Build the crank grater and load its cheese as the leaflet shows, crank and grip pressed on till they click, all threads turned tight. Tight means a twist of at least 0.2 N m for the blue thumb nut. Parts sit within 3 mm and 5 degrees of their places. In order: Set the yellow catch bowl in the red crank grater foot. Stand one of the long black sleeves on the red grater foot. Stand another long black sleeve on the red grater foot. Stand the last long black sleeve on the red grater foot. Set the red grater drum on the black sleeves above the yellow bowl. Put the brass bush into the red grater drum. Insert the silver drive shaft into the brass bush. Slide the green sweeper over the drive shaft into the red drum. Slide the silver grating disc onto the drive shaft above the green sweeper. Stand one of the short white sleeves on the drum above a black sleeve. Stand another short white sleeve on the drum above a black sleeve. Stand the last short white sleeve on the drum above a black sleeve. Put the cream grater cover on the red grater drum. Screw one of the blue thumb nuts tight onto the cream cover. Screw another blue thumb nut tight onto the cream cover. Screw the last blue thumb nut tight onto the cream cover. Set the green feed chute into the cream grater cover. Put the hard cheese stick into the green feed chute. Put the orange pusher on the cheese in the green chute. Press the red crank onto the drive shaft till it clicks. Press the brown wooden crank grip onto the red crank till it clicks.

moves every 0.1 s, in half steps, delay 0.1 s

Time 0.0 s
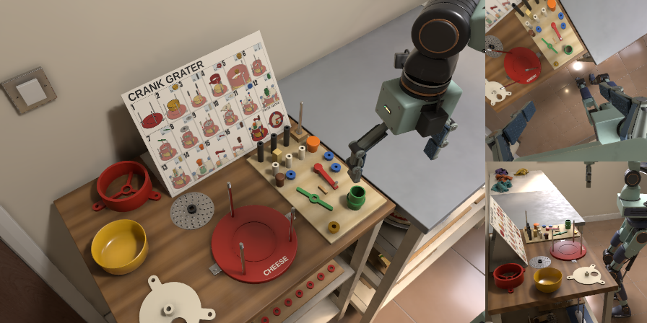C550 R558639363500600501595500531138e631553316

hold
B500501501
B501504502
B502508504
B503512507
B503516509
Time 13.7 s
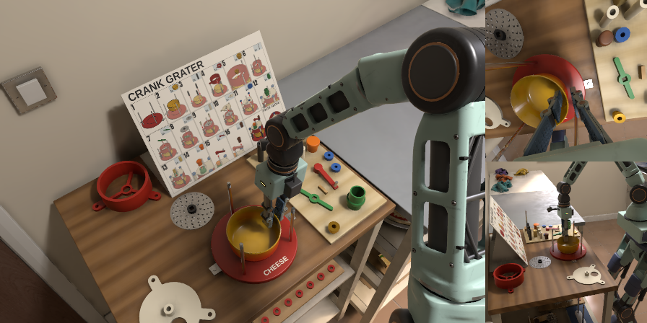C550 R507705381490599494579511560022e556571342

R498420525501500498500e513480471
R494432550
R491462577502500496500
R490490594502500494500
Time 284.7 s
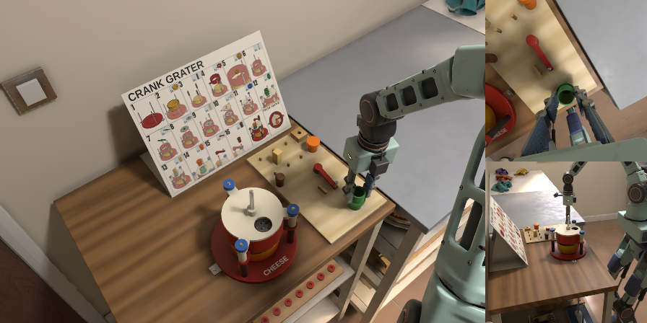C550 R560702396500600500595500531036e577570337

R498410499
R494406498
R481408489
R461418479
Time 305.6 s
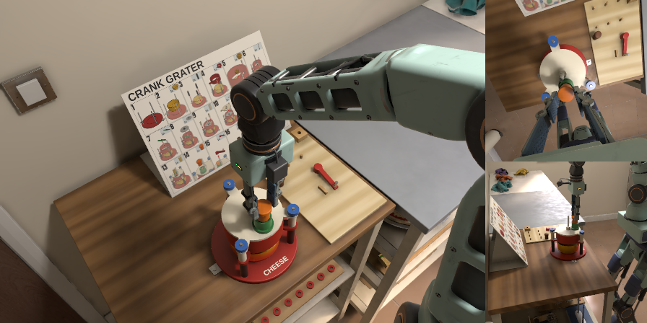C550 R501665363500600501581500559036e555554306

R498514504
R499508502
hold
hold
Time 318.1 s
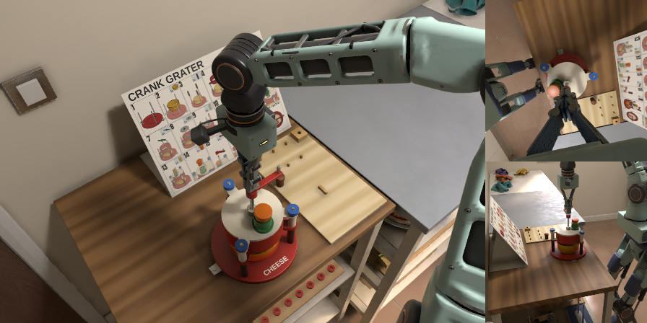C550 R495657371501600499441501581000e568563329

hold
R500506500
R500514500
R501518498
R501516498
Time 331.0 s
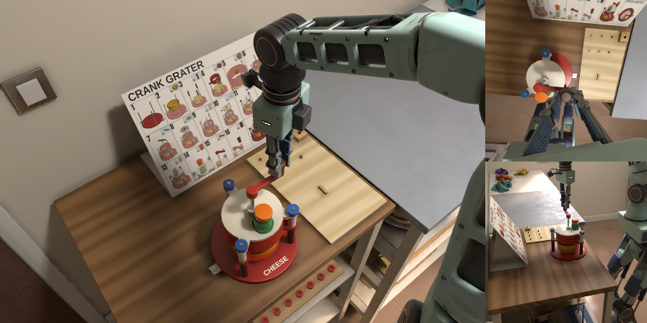C550 R510655381500600502556499583024e563557315

hold
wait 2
R493512495
R494508498
R496502498
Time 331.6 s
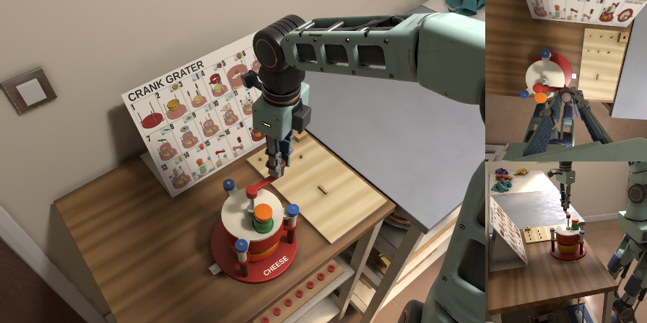C550 R510655381500600502556498583024e562557315

R496500498497498501511
R498498499
hold
hold
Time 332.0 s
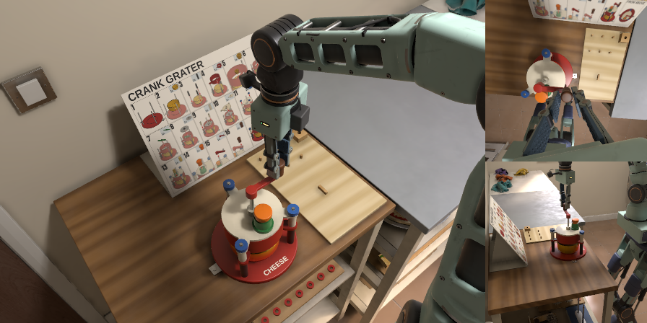C550 R510655381500600501555499584034e562557316

hold
hold
R500470500500500500515
R500442500
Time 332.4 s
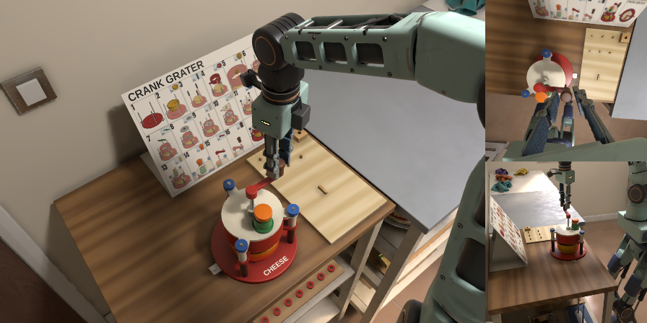C550 R510655381500600501555499584035e563557316

R498430499
R498434499
R500450500500500500500
R500468500
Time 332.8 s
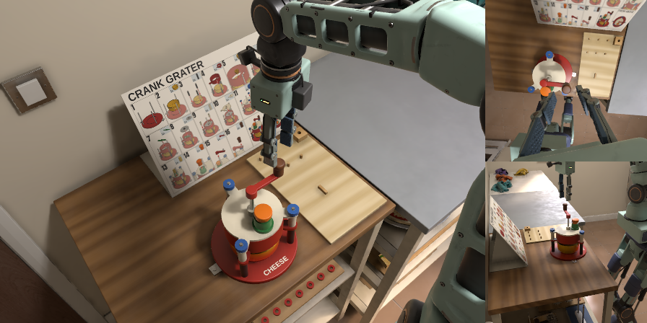C550 R510641381500600501555499584050e561555310

R500482500
R500490500
hold
hold
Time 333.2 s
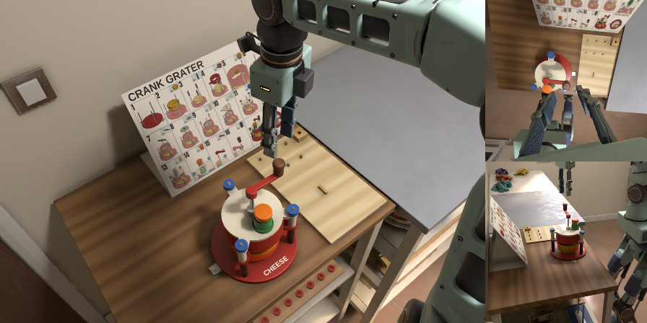C550 R510636381500600501555499584050e560555309

hold
hold
hold
hold
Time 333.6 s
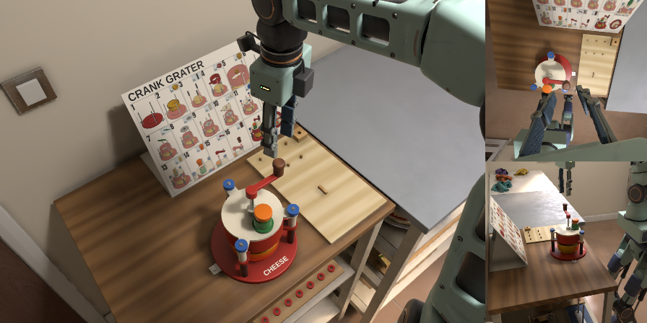C550 R510636381500600501555499584050e560555309

hold
hold
hold
hold
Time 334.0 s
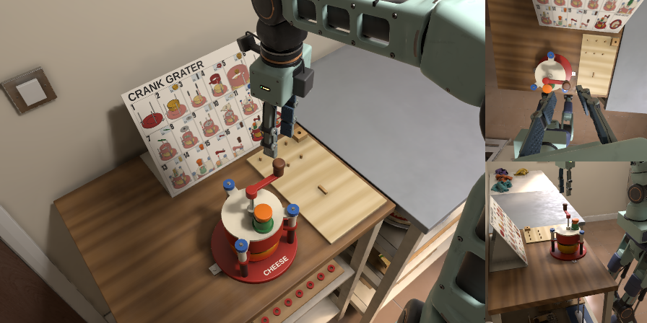C550 R510636381500600501555499584050e560555309

done
